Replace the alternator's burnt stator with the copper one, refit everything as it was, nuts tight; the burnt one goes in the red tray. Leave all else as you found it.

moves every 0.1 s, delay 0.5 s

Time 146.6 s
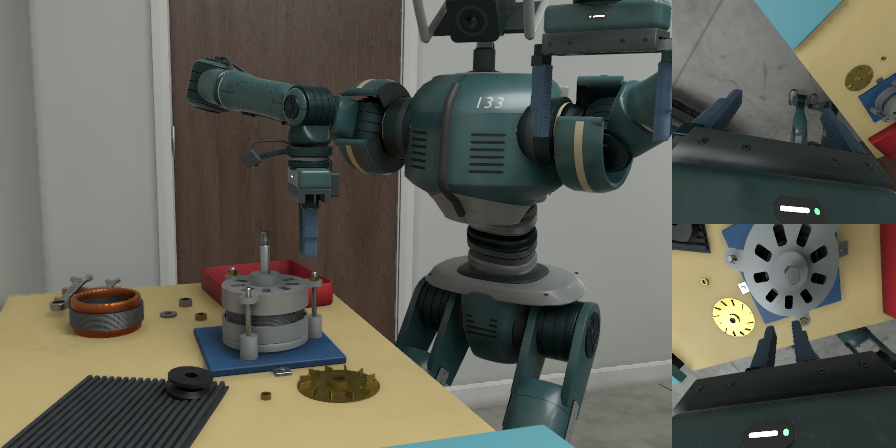C509 R492557528500600499488501599023e445492588 L568508441500600500422500562110e631473476

hold
hold
hold
R500509500500502500497
R500518500500503500500
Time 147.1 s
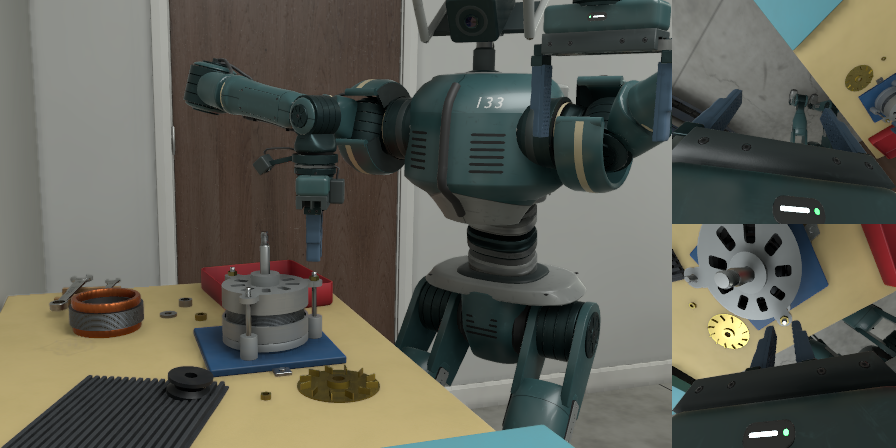C509 R493560532500600500506500600023e445494588 L568508441500600500422500562110e631473476

R500519500
R500515500500501500500
R500509500
R500503500
hold
hold
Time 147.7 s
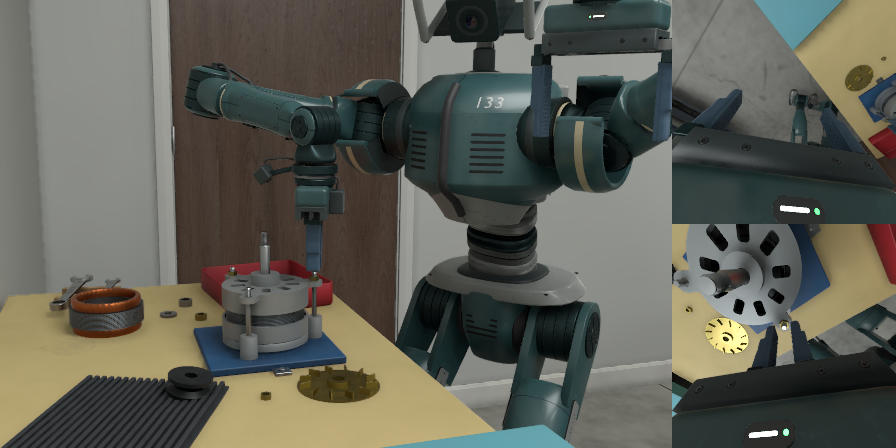C509 R493566532500600500509500600020e445496587 L568508441500600500422500562110e631473476

R500500500500500500480
hold
hold
hold
R500500500500488500500
R500500500500466500500
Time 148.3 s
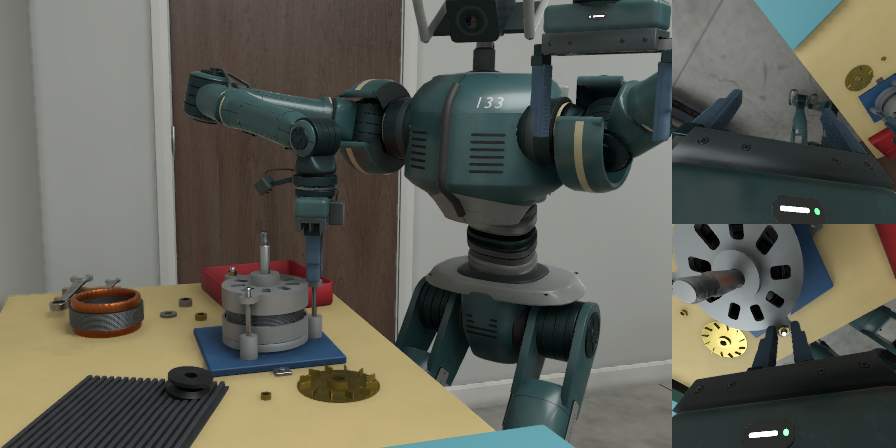C509 R493568532500600500509500600016e444498587 L568508441500600500422500562110e631473476

R500500500500451500500e499500502
R500500500500446500500
R500500500500445500500
R500500500500446500500
R500500500500446500500e500500500
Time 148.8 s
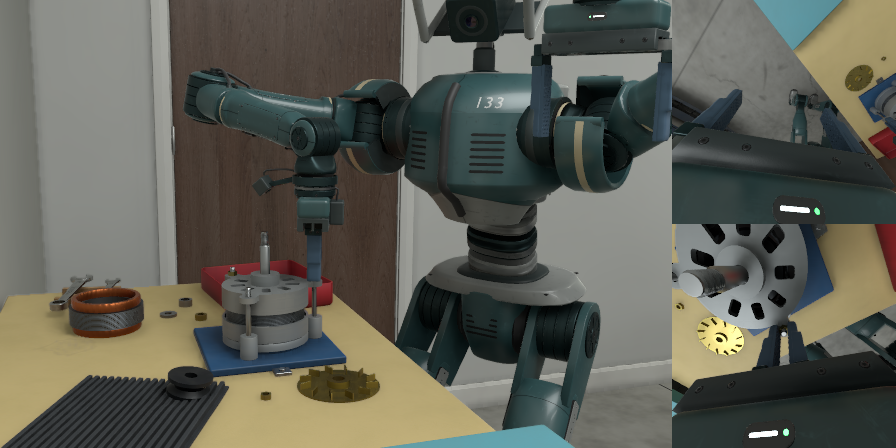C509 R493568532500600500486500599012e444498587 L568508441500600500422500562110e631473476

R500500500500445500500
R500500500500445501500
R500500500500445501500
R500500500500445501500
R500500500500445500500e500498501
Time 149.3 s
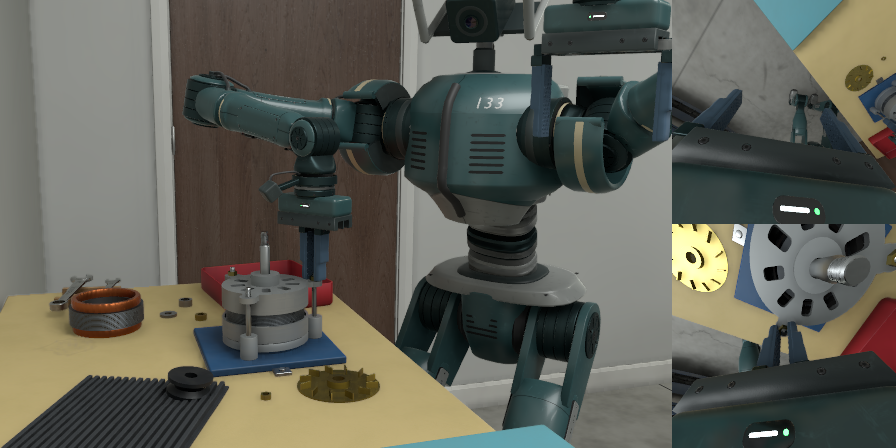C509 R493568532500600500409500541012e444499588 L568507441500600500422500562110e631473476

R500500500500444500500
R499500500500446501500
R499500500500445501500
R499500500500445501500
R499500500500445501500
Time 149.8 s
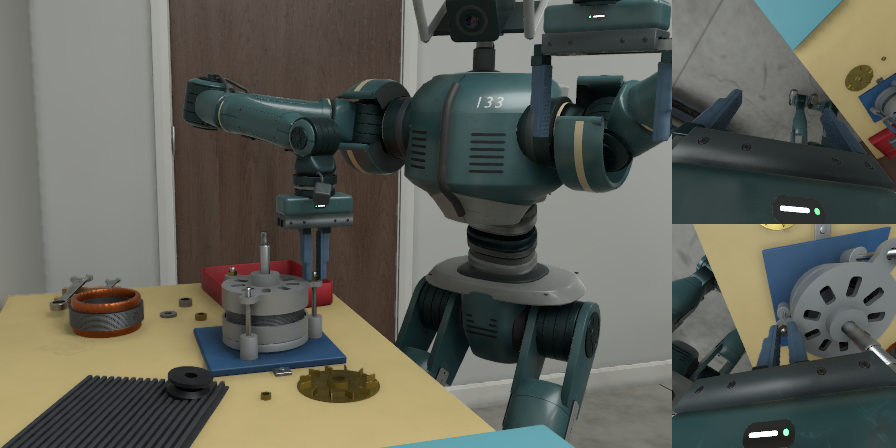C509 R493568532500600500417500444012e444500588 L568508441500600500422500562110e631473476

R499500500500444501500e500499500
R499500500500445501500
R499500500500445501500
R499500500500445501500
R499500500500445501500e500499500
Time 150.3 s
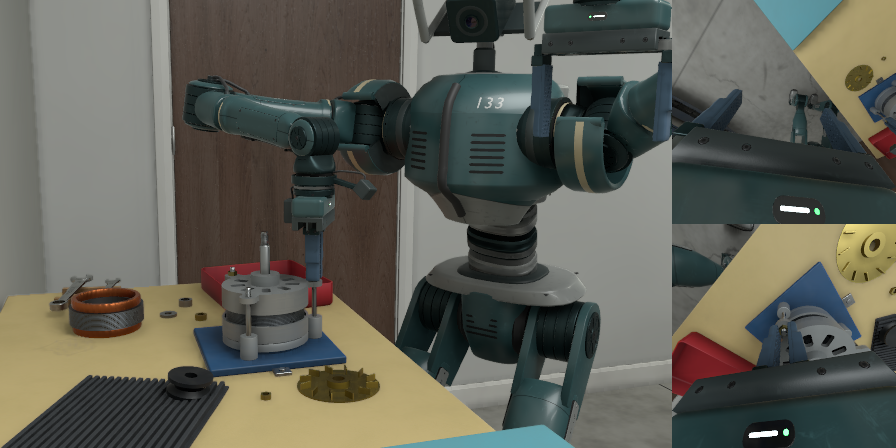C509 R493568532501600500504500400012e443502588 L568508441500600500422500562110e631473476

R499500500500445501500
R499500500500445501500
R499500500500445501500
R499500500500444501500e502499497
R499500500500457501500
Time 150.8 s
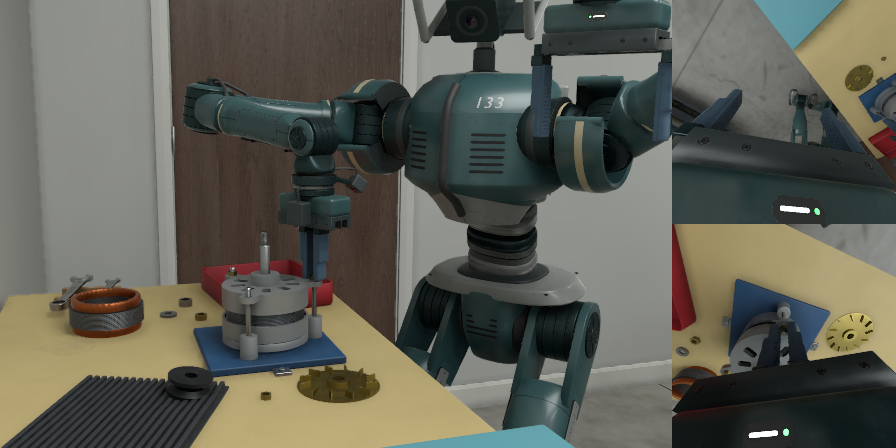C509 R493568532501600500587499452012e443502588 L568508441500600500422500562110e631473476

R500500500500479501500
hold
hold
hold
R499500500500500501510
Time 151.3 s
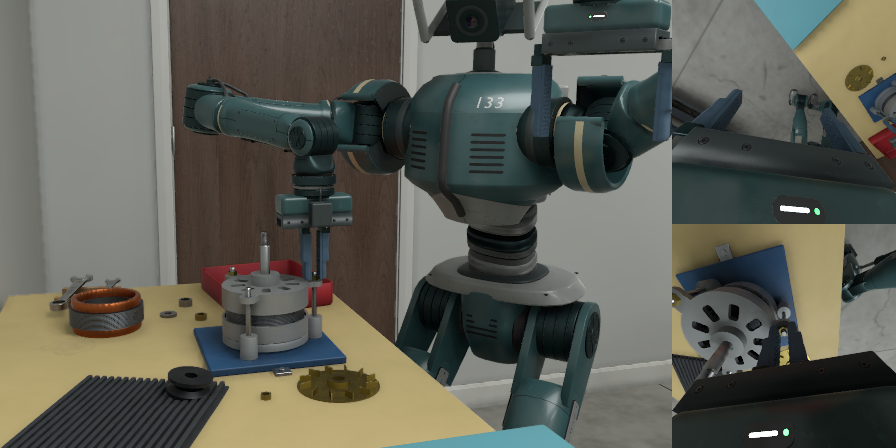C509 R493568532501600500590499544012e443503588 L568508441500600500422500562110e631473476

R499500500500500501508
hold
hold
R501500500500512500500
R501500500499533500500
R500500500499549500500
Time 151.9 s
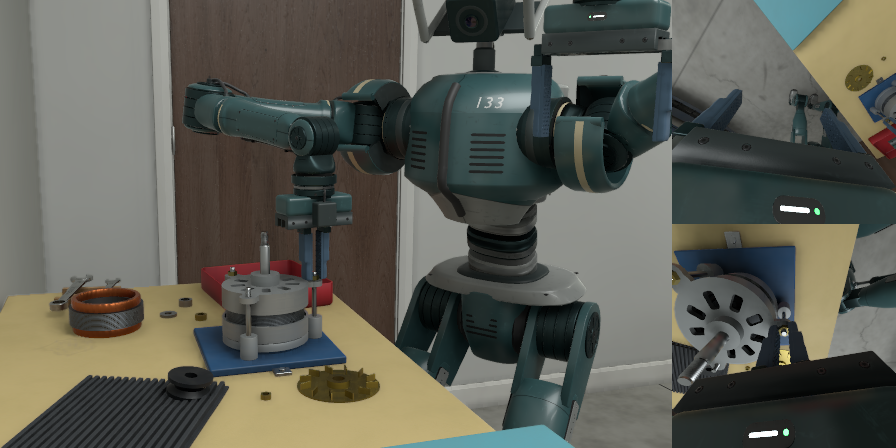C509 R493568532500600500588500548022e443502588 L568508441500600500422500562110e631473476

R500500500500554499500e499498502
R500500500500555499500
R500500499500555500500
R500500500500554500500
R500500500500553499500e500497501
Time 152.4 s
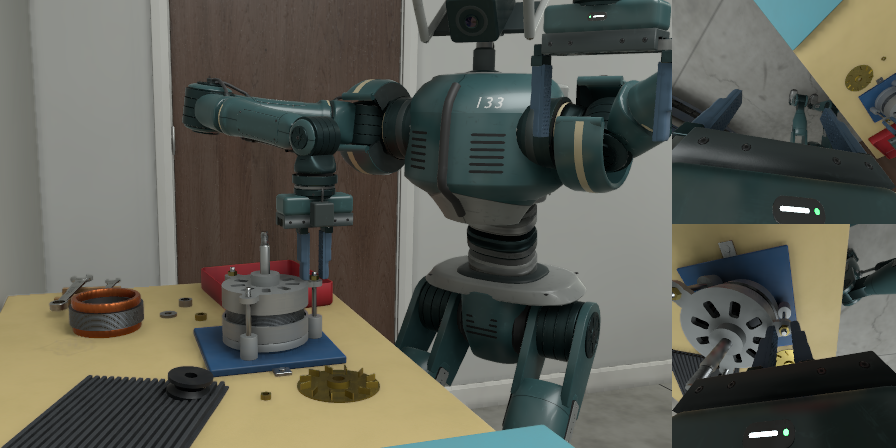C509 R493568532500600500598501518020e443503588 L568508441500600500422500562110e631473476

R500500500499554499500
R500500500499554500500
R500500500500554500500
R500500500500554500500e500496500
R500500500500554499500
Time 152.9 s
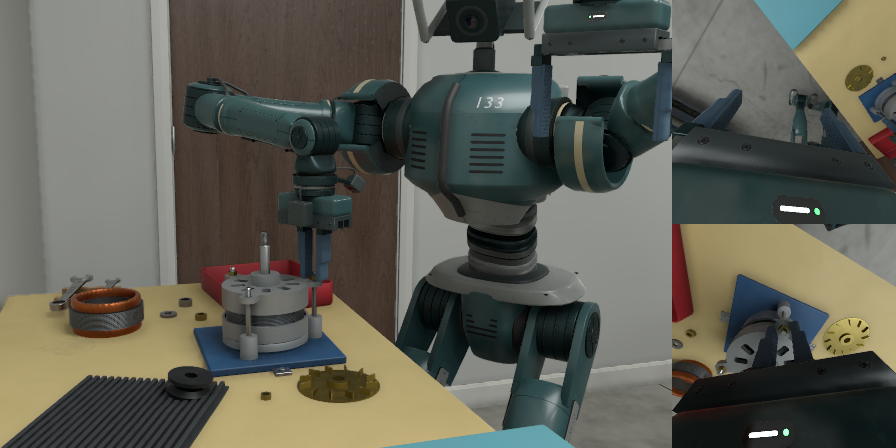C509 R493568532500600500568500426020e444502588 L568508441500600500422500562110e631473476

R500500500500554499500
R500500500500555500500
R500500500500554500500e501495499
R500500500500554500500
R500500500500555500500
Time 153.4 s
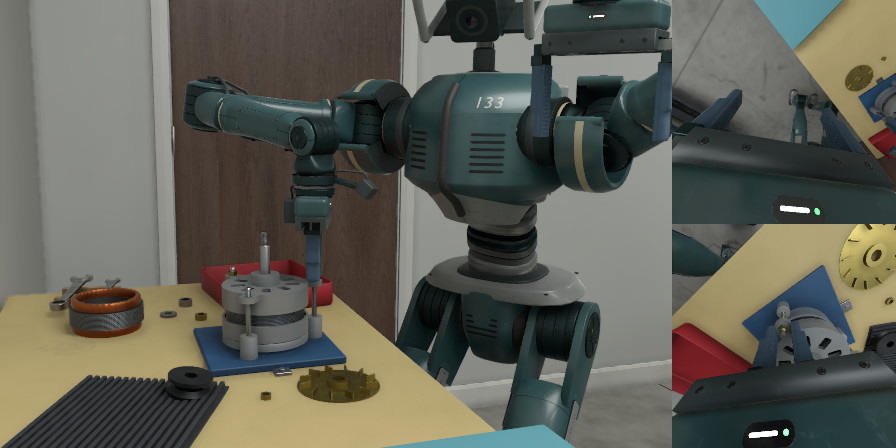C509 R493568532500600500474500403020e444501588 L568508441500600500422500562110e631473476

R500500500499555500500
R500500500499554500500e500498501
R500500500500554499500
R500500500500554499500
R500500500500554500500e501495499
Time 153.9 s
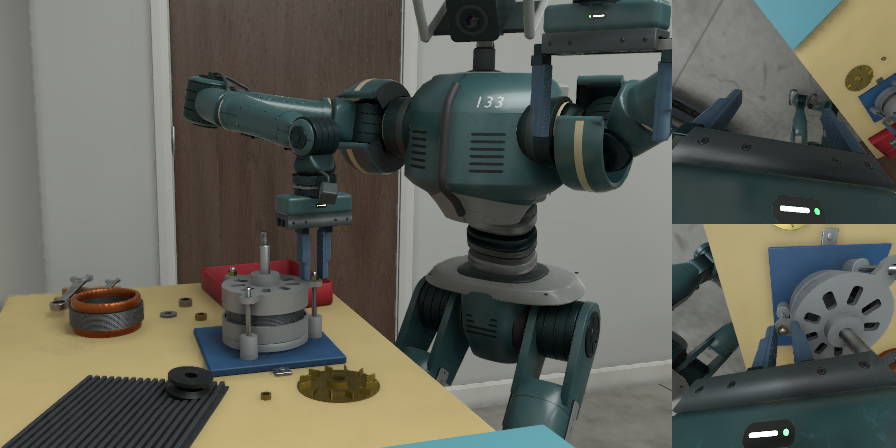C509 R493568532500600500405500470020e444500587 L568508441500600500422500562110e631473476

R500500500500555500500
R500499500500554500500
R500500500500553500500
R500500500500542500500
R500500500500521500500e500496501
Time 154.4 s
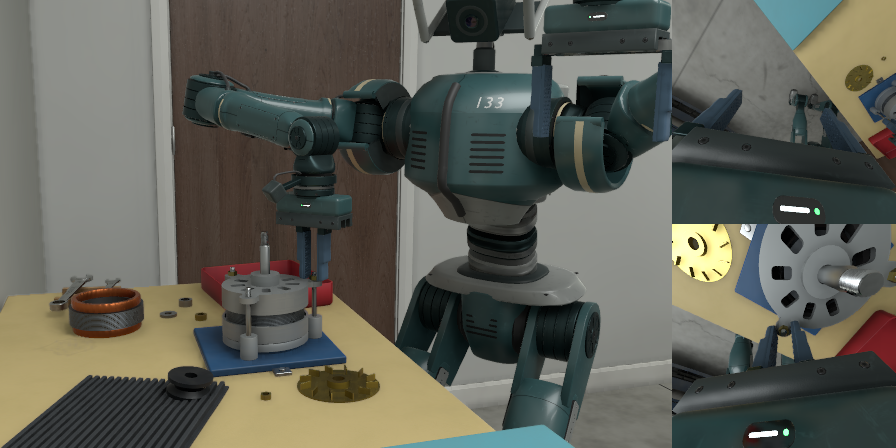C509 R493568532500600500424500565020e444498588 L568508441500600500422500562110e631473476

R500500500500506500500
hold
hold
R500500500500499500480
hold
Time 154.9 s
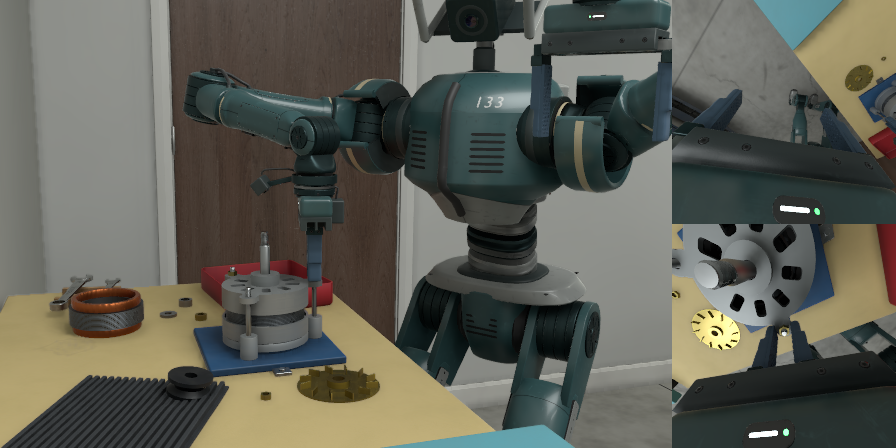C509 R493568532500600500502500600020e444497587 L568508441500600500422500562110e631473476

hold
hold
R500500500500488500500
R500500500500467500500
R500500500500452500500
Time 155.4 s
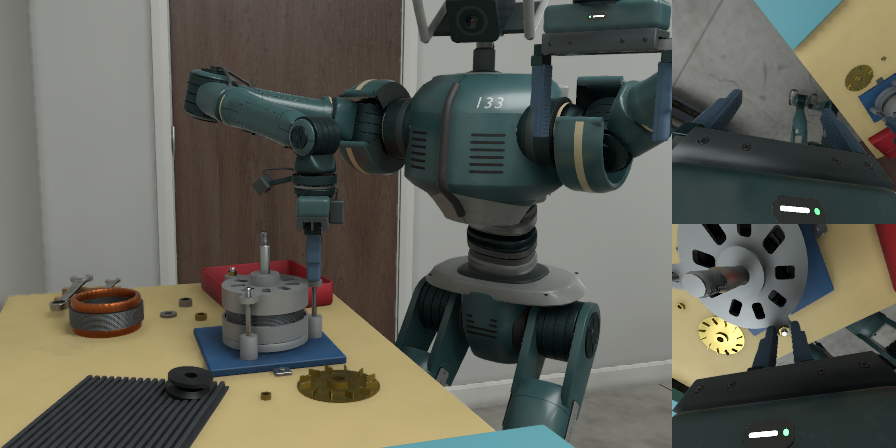C509 R493568532500600500502500600013e445497587 L568508441500600500422500562110e631473476

R500500500500447500500
R500500500500445500500e501500499
R500500500500446501500
R500500500500446501500
R500500500500446500500
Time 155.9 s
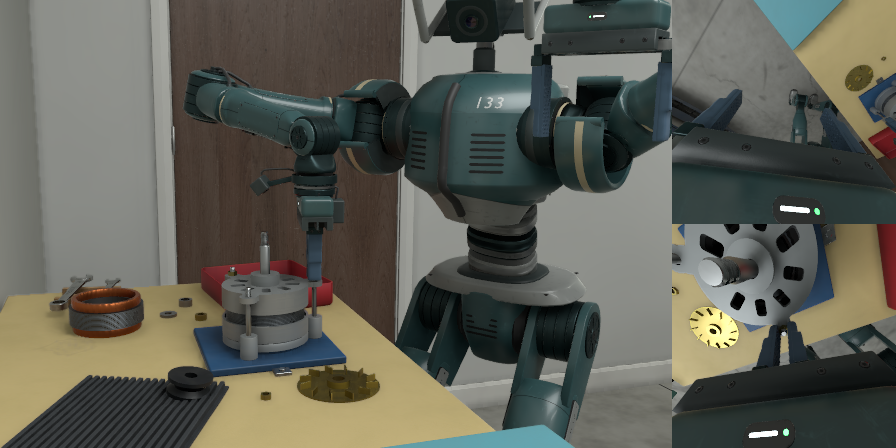C509 R493568532500600500471500596012e444498588 L568508441500600500422500562110e631473476

R500500500500446500500
R500500500500445501500e500499500
R500500500500446501500
R499500500500446501500
R499500500500445501500
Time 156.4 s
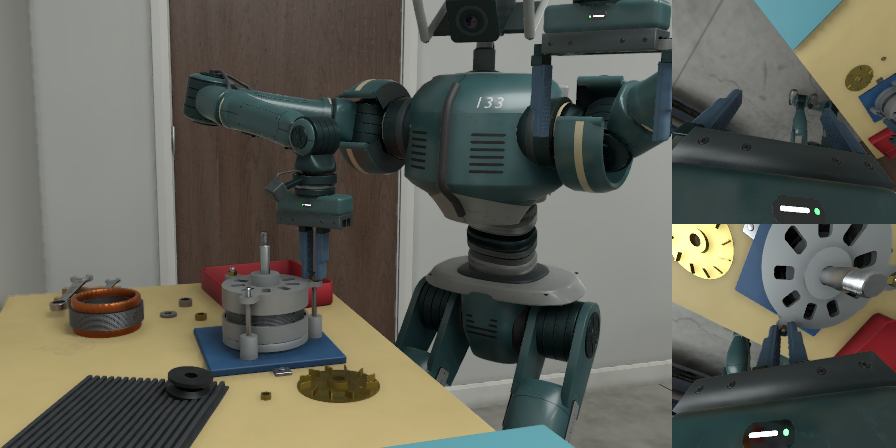C509 R493568532500600500404500527012e444499588 L568508441500600500422500562110e631473476

R499500500500446501500
R499500500500446501500e500500500
R499500500500445501500
R499500500500446501500
R499500500500446501500
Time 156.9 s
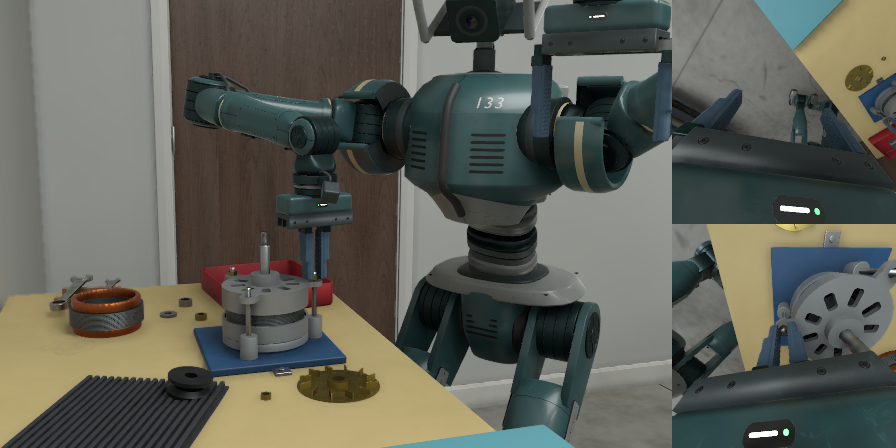C509 R493568532501600500426500432012e444501588 L568508441500600500422500562110e631473476

R499500500500446501500e500499500
R499500500500445501500
R499500500500446501500
R499500500500446501500
R499500499500446501500e501499498
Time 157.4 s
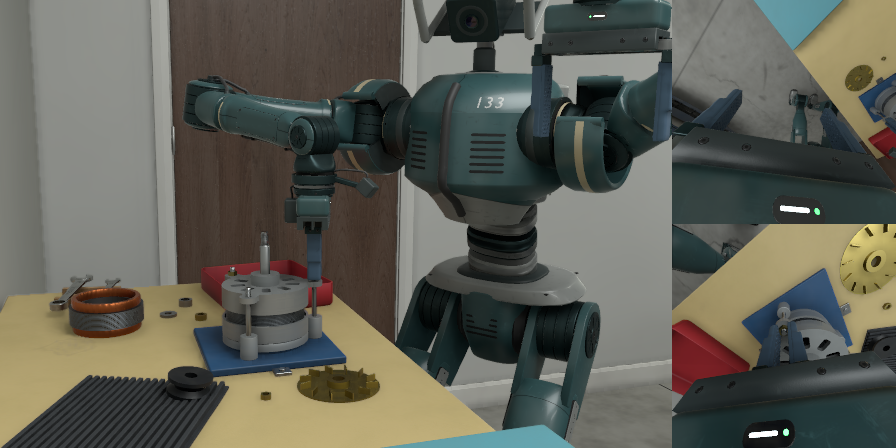C509 R493568532501600500527500404012e443502588 L568508441500600500422500562110e631473476

R499500499500446501500
R499500499500446501500
R499500499500446501500
R500500499500458501500
R500500499500478501500
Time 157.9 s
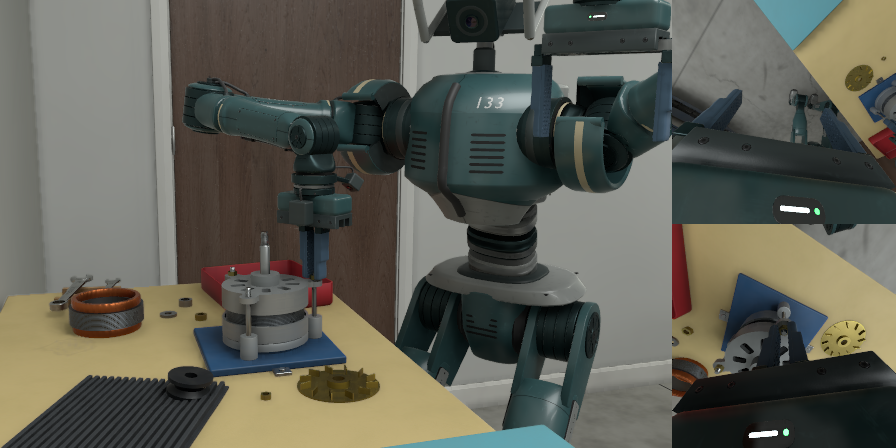C509 R493568532501600500593499462012e443502588 L568508441500600500422500562110e631473476

hold
hold
R500500499499500500510
R500500499499500500508
hold
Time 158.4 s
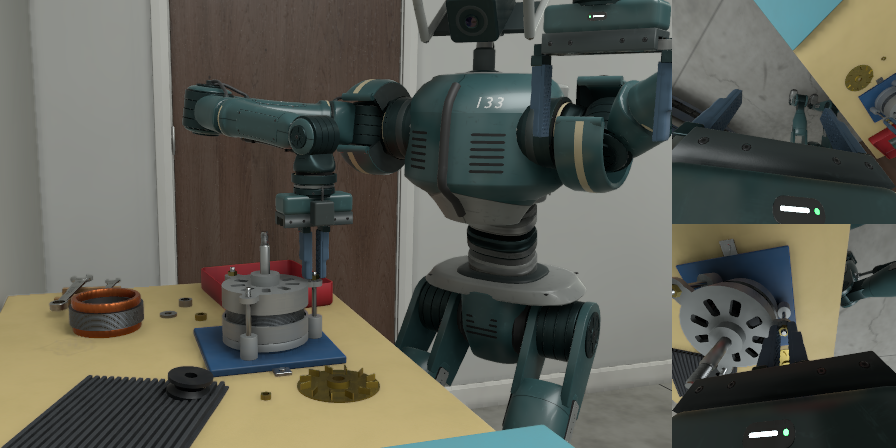C509 R493568532500600501589500546012e443503588 L568508441500600500422500562110e631473476

hold
R500500501500504500500e500496501
R500500501500523500500e500496501
R500500500500543500500
R500500500500553500500
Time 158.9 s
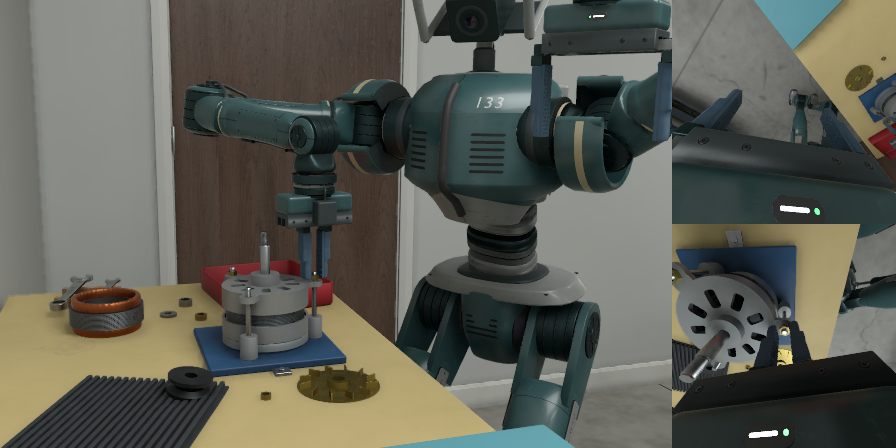C509 R493568532500600500588500548020e443503588 L568508441500600500422500562110e631473476

R500500500500553499500e501497499
R500500500500553499500
R500500500500554500500
R500501500500554500500
R500500500499554500500e500498501
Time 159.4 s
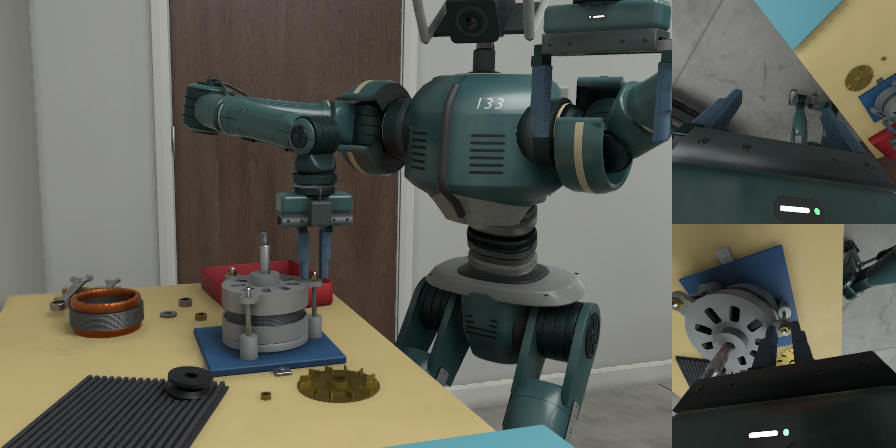C509 R493568532500600500600500507020e443503588 L568508441500600500422500562110e631473476

R500500500499555500500
R500500500500554499500
R500500500500554499500e500496501
R500500500500555500500
R501500500500554500500
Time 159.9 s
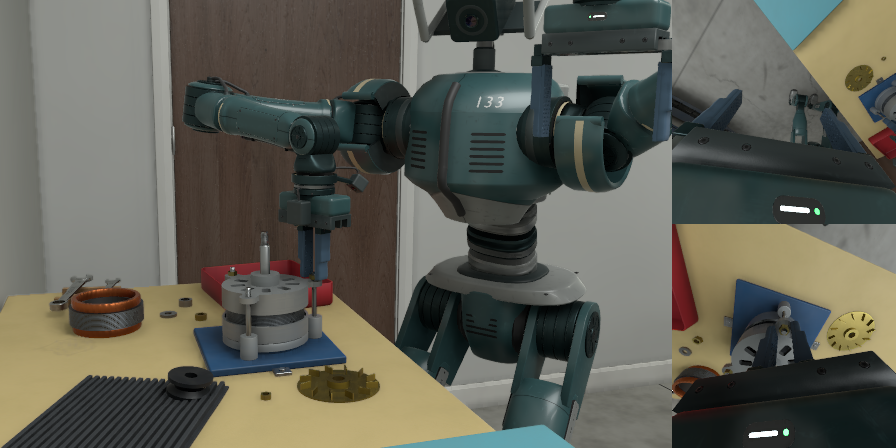C509 R493568532500600500560500420020e444502588 L568508441500600500422500562110e631473476

R500500500500553500500
R500500500499554500500
R500500500499555500500e500496501
R500500500500554499500
R500500500500554499500
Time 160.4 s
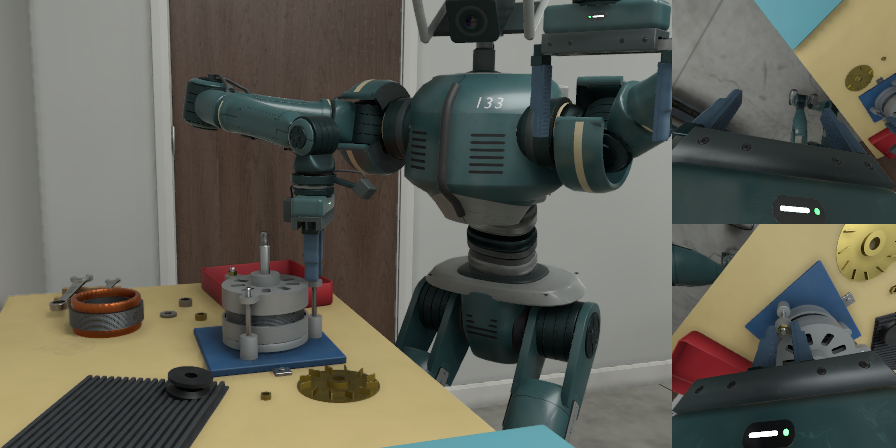C509 R493568532500600500464500407020e444500588 L568508441500600500422500562110e631473476

R500500500500554500500e501496499
R500500500500554500500
R500500500499555500500
R500500500500555500500
R500500500500554500500e500496500
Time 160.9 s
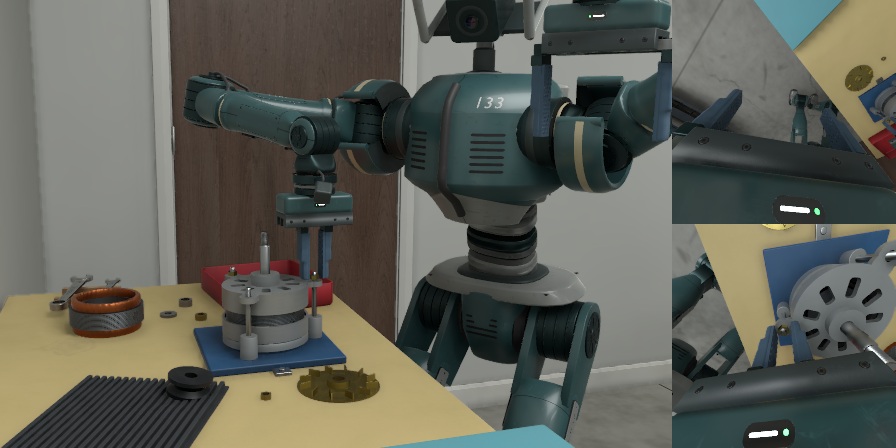C509 R493568532500600500402500480020e444500588 L568508441500600500422500562110e631473476

R500500500500554500500
R500500500500554500500
R500500500500550499500
R500500500500533500500e500495501
R500500500500512500500
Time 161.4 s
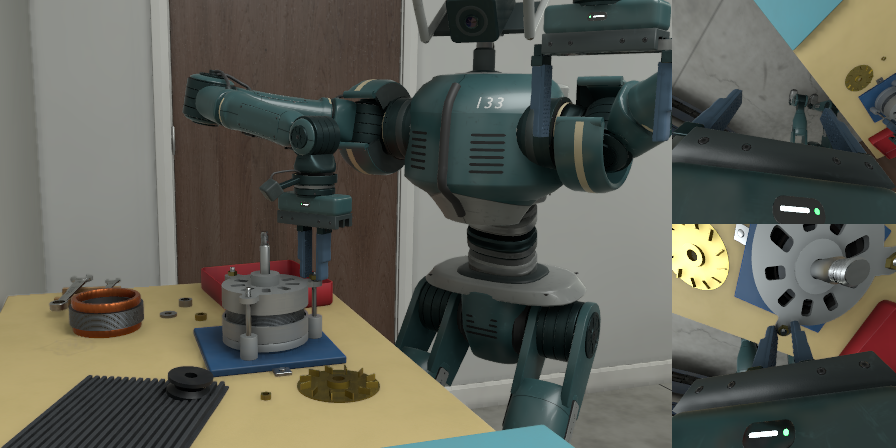C509 R493568532500600500431500572020e444498587 L568508441500600500422500562110e631473476

hold
hold
R500500500500500500480
hold
hold
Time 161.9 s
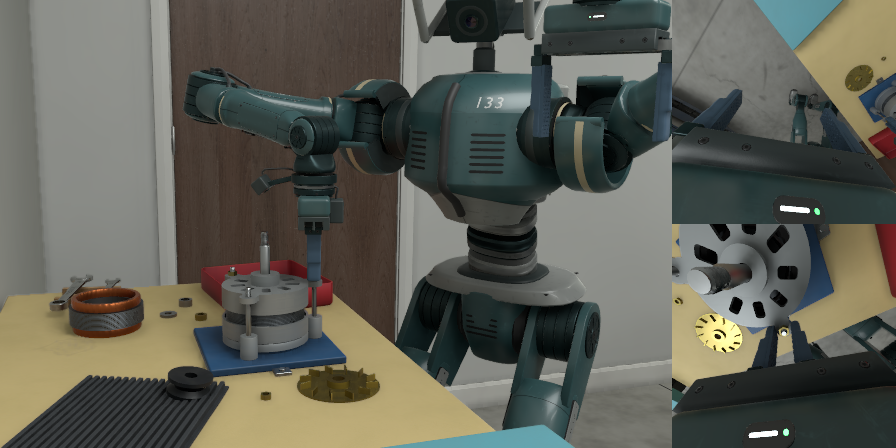C509 R493568532500600500502500600020e445497587 L568508441500600500422500562110e631473476

hold
R500500500500496500500
R500500500500478500500
R500500500500458500500
R500500500500448500500
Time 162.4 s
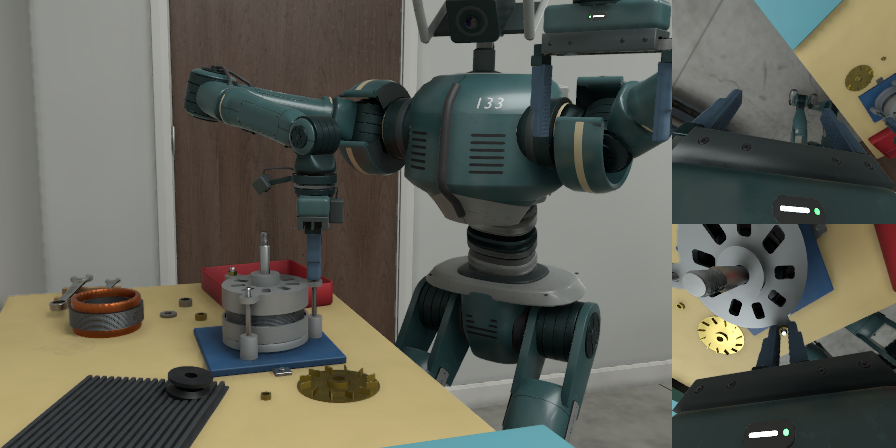C509 R493568532500600500502500600012e445497587 L568508441500600500422500562110e631473476

R500500500500446500500
R500500500500445500500e500500500
R500500500500445501500
R500500500500446501500
R500500500500445500500
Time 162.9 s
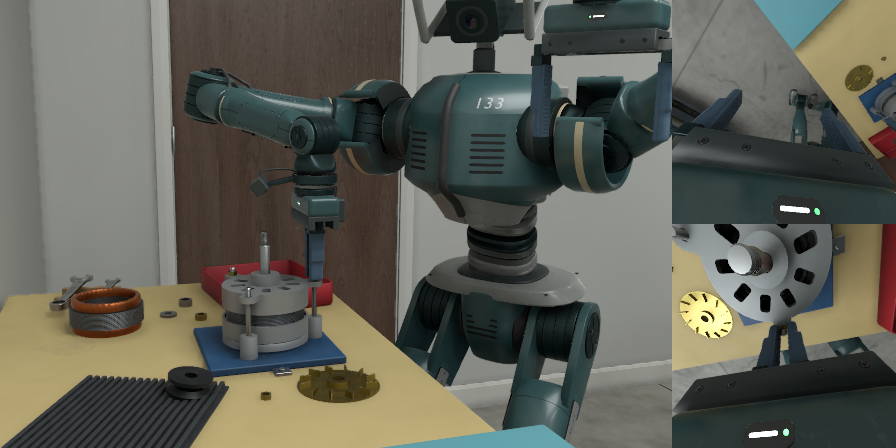C509 R493568532500600500453500588012e444498588 L568508441500600500422500562110e631473476

R500500500500445500500
R500500500500446501500e500500500
R500500500500447501500
R500500500500446501500
R499500500500445501500
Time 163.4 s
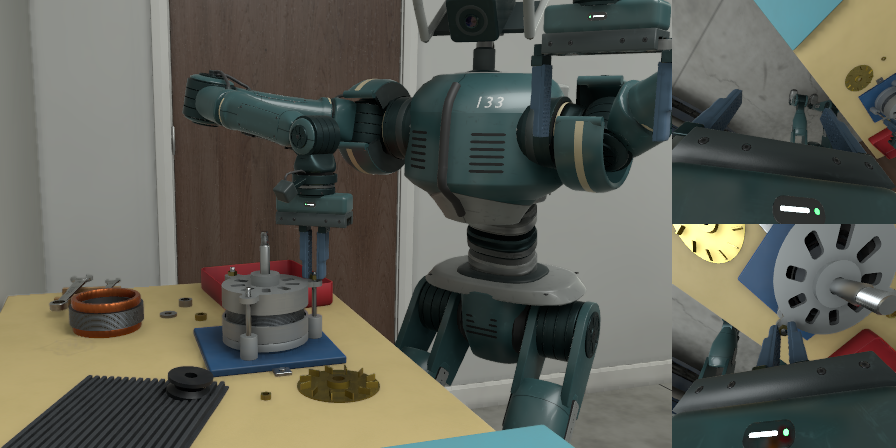C509 R493568532500600500400500507012e444499588 L568508441500600500422500562110e631473476

R499500500500445501500e500500500
R499500500500446501500
R499500500500446501500
R499500500500446501500
R499500500500446501500e500499500
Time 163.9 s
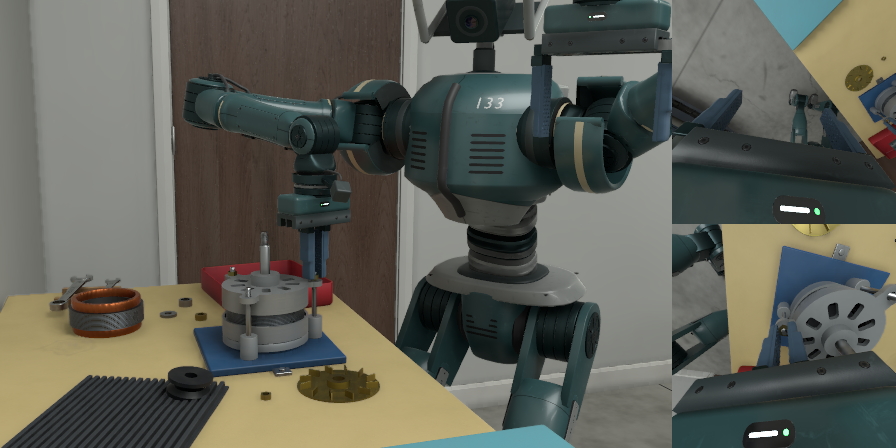C509 R493568532500600500441500419012e444501588 L568508441500600500422500562110e631473476

R499500500500446501500
R499500500500446501500
R499500500500446501500
R499500500500446501500
R499500500500447501500e500499500
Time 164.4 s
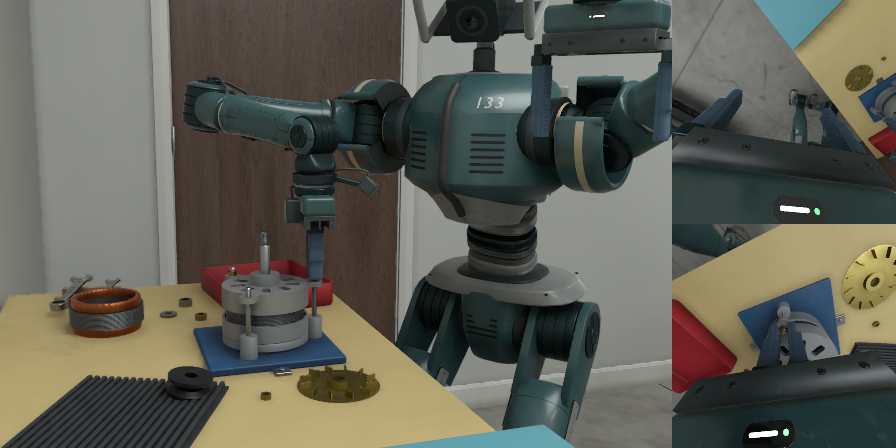C509 R493568532501600500537500407012e443501588 L568508441500600500422500562110e631473476

R499500500500446501500
R499500500500445501500
R499500500500450501500
R500500500500468501500
hold
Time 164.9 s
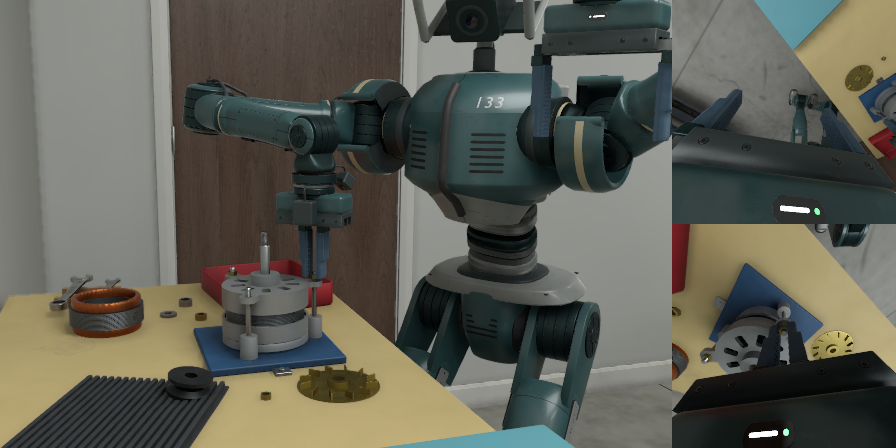C509 R493568532501600500598499480012e443503588 L568508441500600500422500562110e631473476

R500500500500498501500
hold
R500500500500500500510
R500500500500500500508
hold
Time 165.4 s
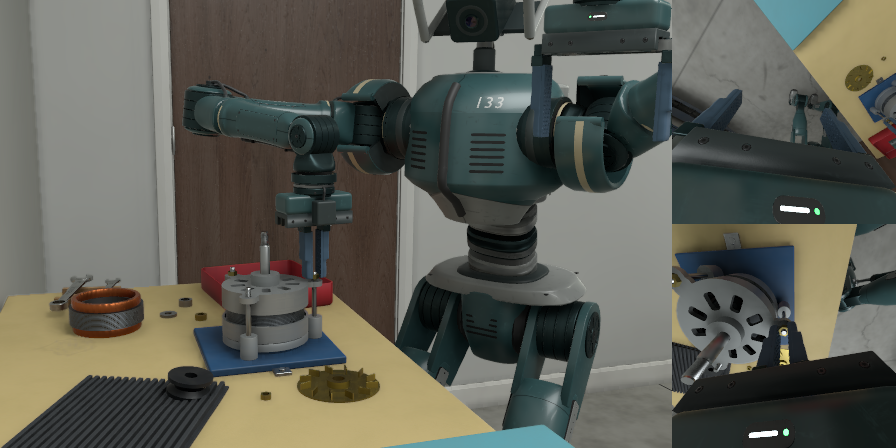C509 R493568532500600500588500547012e443504588 L568508441500600500422500562110e631473476

hold
R500500500500504500500
R500500500500522500500e501496499
R500500500500541500500
R500500500500550500500
R500500500500553500500
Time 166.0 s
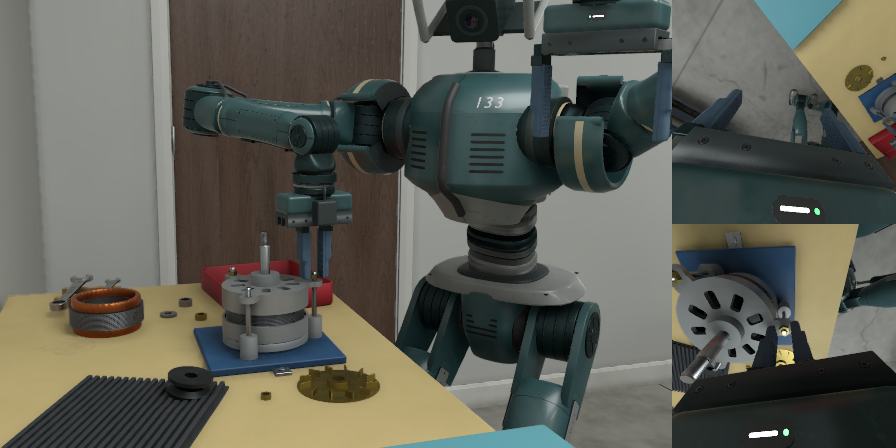C509 R493568532500600500588500548020e443503588 L568508441500600500422500562110e631473476

R500500500500554500500e500497500
R500500500499553500500
R500500500499553500500
R500500500500553499500e500497501
R500500500500553499500
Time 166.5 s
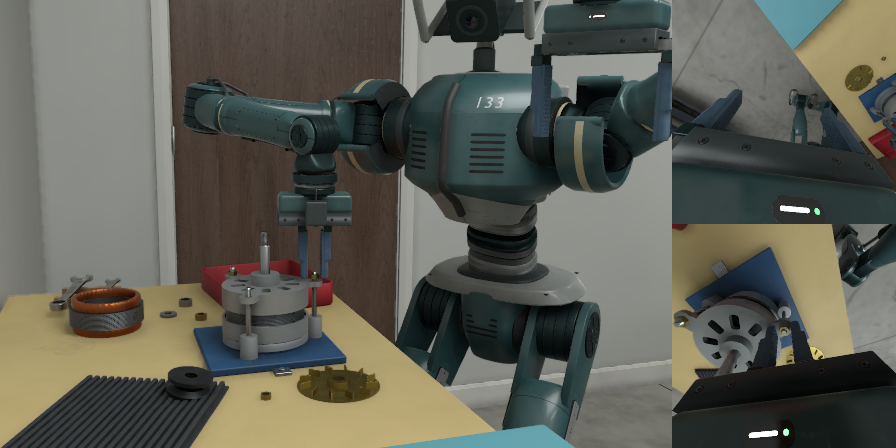C509 R493568532500600500599500490020e443503588 L568508441500600500422500562110e631473476

R500500500500552499500
R500500500500552500500
R500500500500553500500e501496499
R500500500499554500500
R500500500499553500500
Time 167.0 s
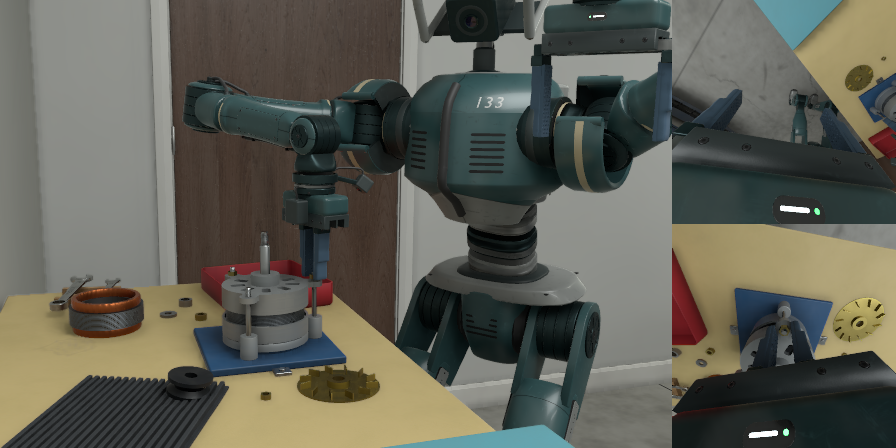C509 R493568532500600500537500407020e444501588 L568508441500600500422500562110e631473476

R500500500500553499500
R500500500500549499500e502497498
R500500500500531500500
hold
hold
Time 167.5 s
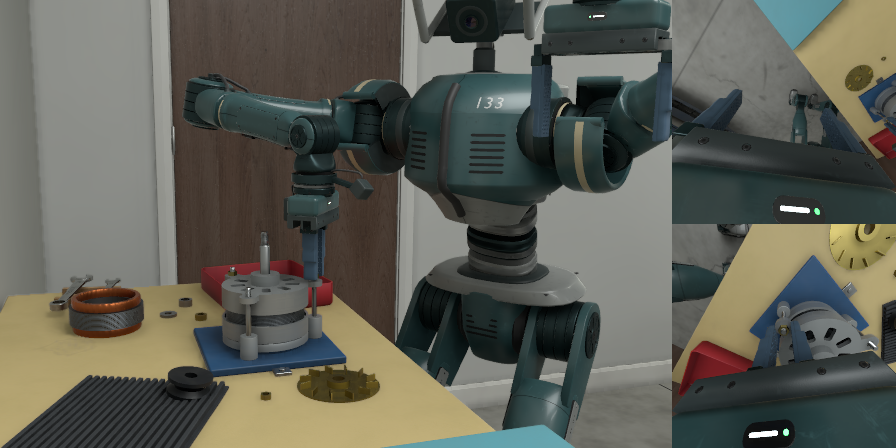C509 R493568532500600500452500413020e444500588 L568508441500600500422500562110e631473476

R500500500500500500500
hold
R500500500500500500480
hold
hold
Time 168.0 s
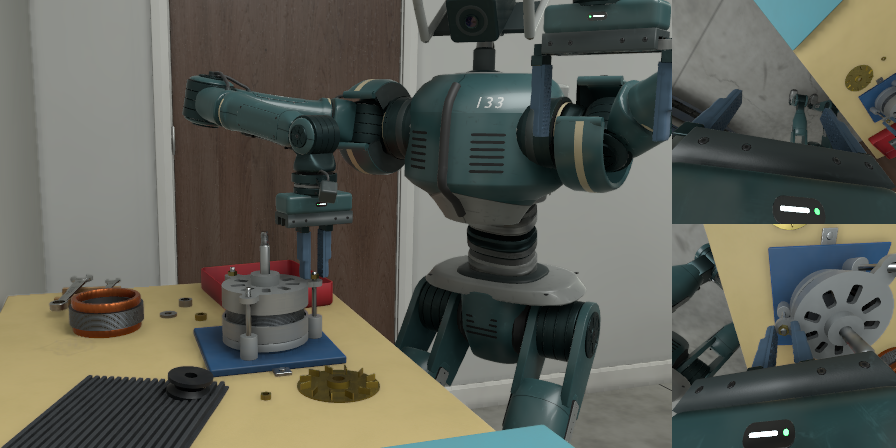C509 R493568532500600500412500452020e444499588 L568508441500600500422500562110e631473476

hold
R500500500500496500500
R500500500500479500500
R500500500500461500500
R500500500500452500500
R500500500500450500500e501500499
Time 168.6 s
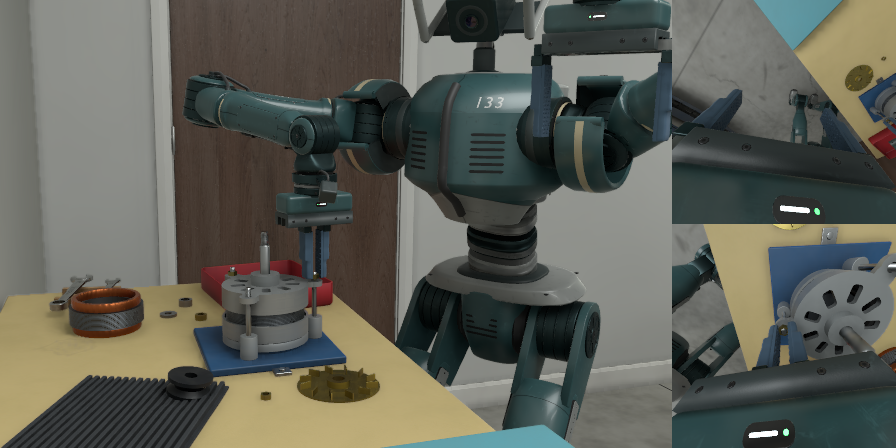C509 R493568532500600500412500453012e444499588 L568508441500600500422500562110e631473476

R500500500500449501500
R500500500500449501500
R500500500500450500500
R500500500500450500500
R500500500500449501500e500498500
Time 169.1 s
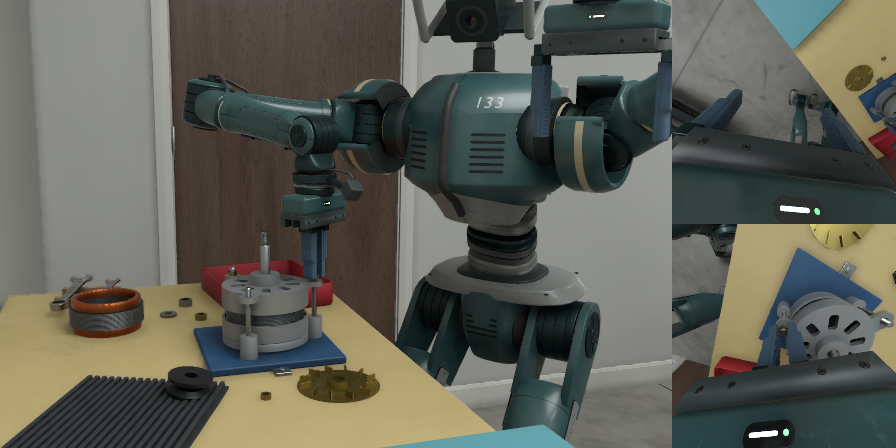C509 R493568532501600500461500408012e444500588 L568508441500600500422500562110e631473476

R500500500500449501500
R500500500501449501500
R500499500501449500500
R500498500500450500500
R500496500500453501500
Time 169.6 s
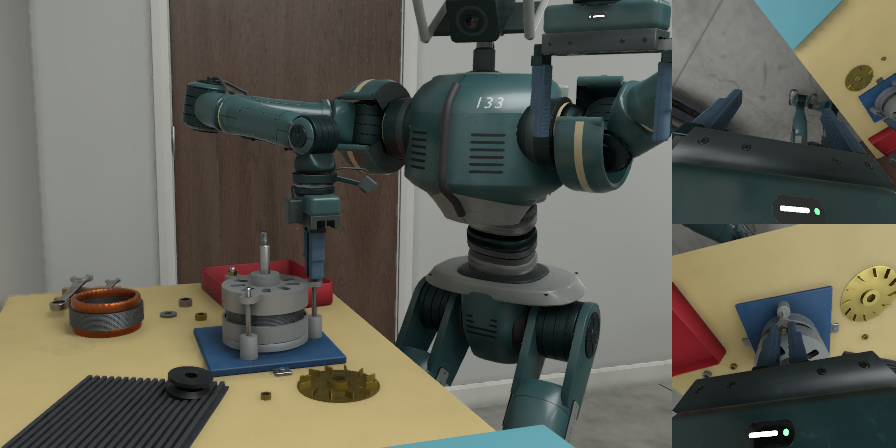C509 R493568532500600500551500414012e443501588 L568508441500600500422500562110e631473476

R500496500500470501500e500497500
R500498500500488500500e500495501
hold
hold
R500490500500507500500
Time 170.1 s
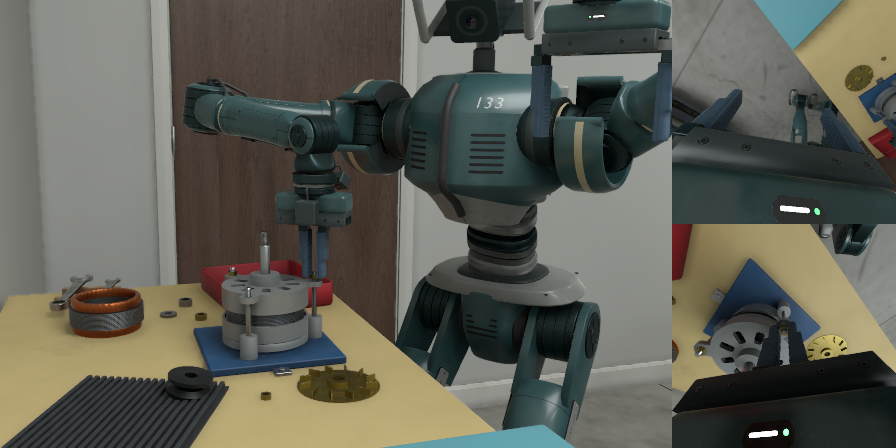C509 R493567532500600500599500488012e443503588 L567508440500600500422500562110e631473476

R501480499500515500500
R505479496500527500500
R510485492500538500500
R516496486500543500500
R520506482500543499500e512495473
